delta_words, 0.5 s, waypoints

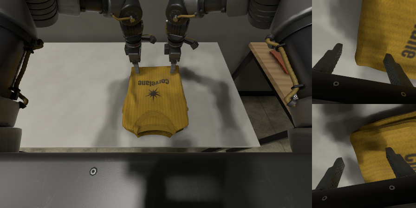R 83 450 500, 0 100 7, 0 7 -100, 80. L -94 451 497, 0 100 7, 0 7 -100, 80. Base. Head 0 60. Camera 561, 0 87 50, 100 0 0

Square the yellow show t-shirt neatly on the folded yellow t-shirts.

R down 22 near 2 tipaway 1 L left 1 down 23 near 1 tipaway 0 B500500500
